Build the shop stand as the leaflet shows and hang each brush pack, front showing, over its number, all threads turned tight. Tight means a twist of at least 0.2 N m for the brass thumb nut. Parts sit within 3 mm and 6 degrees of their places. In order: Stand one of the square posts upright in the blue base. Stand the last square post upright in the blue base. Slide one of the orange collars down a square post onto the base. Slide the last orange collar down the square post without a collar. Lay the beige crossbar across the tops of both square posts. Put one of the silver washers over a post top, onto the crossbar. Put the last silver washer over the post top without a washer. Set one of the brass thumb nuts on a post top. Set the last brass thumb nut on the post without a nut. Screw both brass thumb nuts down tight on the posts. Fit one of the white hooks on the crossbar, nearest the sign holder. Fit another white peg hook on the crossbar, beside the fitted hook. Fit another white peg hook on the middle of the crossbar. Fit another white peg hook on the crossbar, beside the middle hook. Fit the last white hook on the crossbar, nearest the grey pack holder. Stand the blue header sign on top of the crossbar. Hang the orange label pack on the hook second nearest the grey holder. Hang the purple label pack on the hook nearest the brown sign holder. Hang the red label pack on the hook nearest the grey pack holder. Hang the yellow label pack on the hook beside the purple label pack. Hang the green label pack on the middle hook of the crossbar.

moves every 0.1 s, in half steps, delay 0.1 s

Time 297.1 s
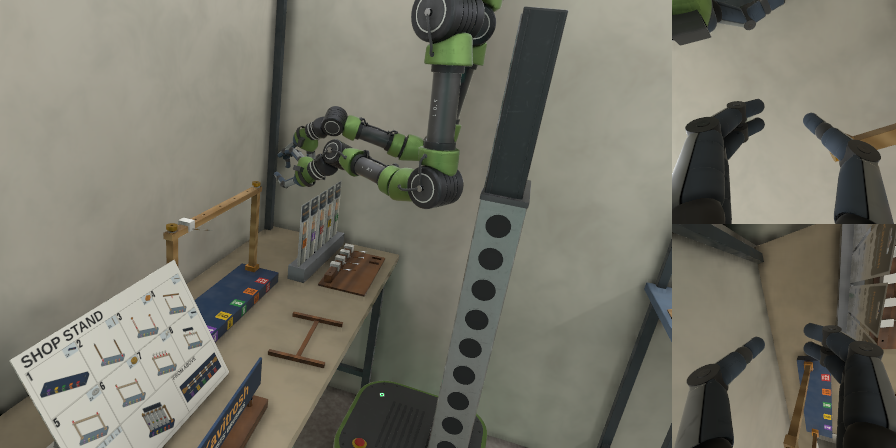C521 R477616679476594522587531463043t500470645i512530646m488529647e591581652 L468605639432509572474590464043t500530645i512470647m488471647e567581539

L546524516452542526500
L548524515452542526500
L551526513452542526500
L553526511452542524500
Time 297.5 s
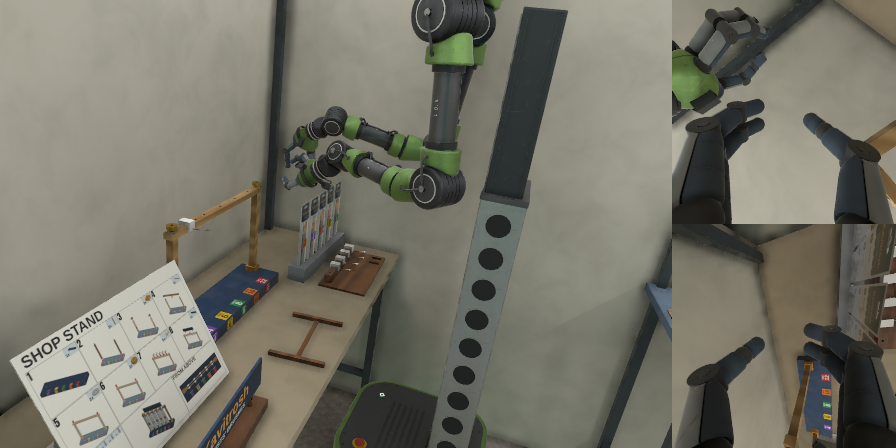C521 R477616679476594522587531463043t500470645i512530646m488529647e591581652 L476609642449523583451571450043t500530645i512470647m488471647e568581538

L557528508452542524500
L564526507453544522500
L568528503453544522500
L570528504451544521500
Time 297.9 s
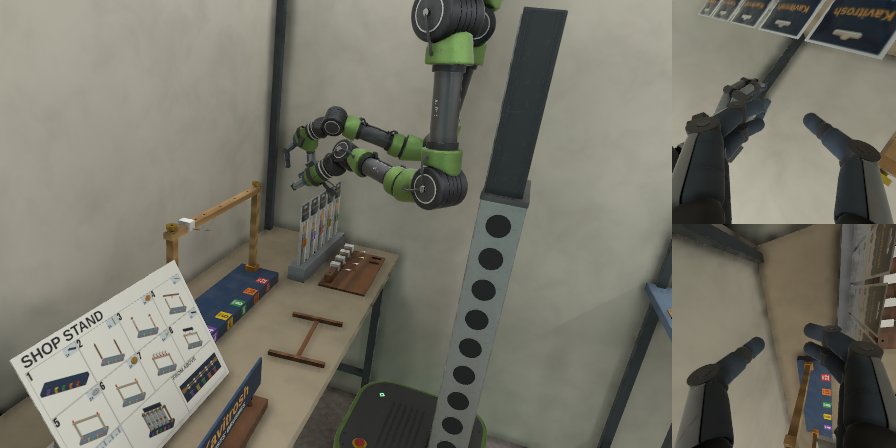C521 R477616679476594522587531463043t500470645i512530646m488529647e591581652 L486615644466541585429548448043t500530645i512470647m488471647e568580536

L572530502451544519500
L573532500451546519500
L571540500451546517500
L567550499451546515500
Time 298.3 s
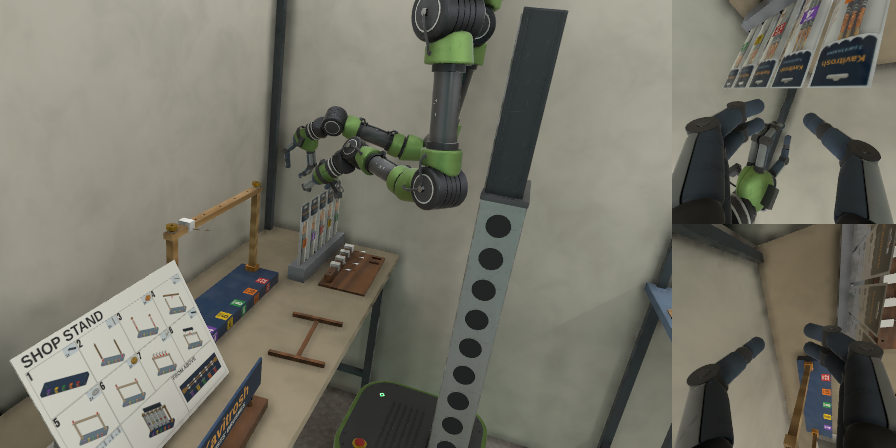C521 R477616679476594522587531463043t500470645i512530646m488529647e591581652 L499621644482562576412525459043t500530645i512470647m488471647e568580534

L564560501452546514500
L560570502452546514500
L554582505450544513500
L547594509450544511500
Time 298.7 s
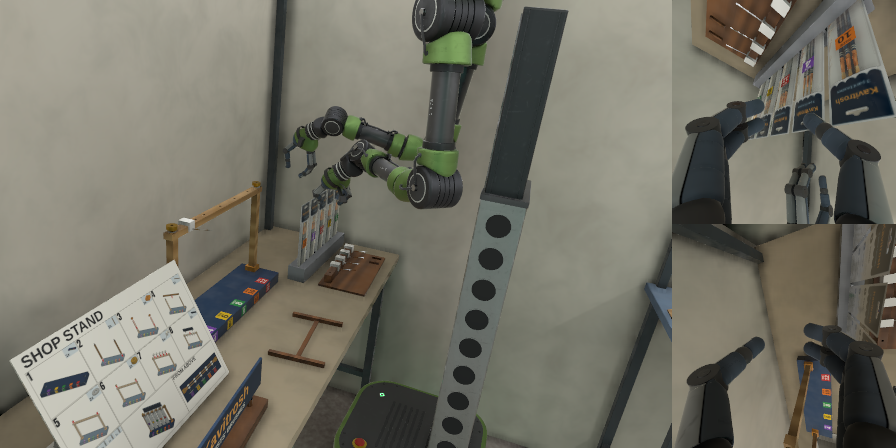C521 R477616679476594522587531463043t500470645i512530646m488529647e591581652 L510632644494581559402507480043t500530645i512470647m488471647e565580535

L539606511448544509500
L532616515446544509500
L526626516447542507500
L520630513447540505500
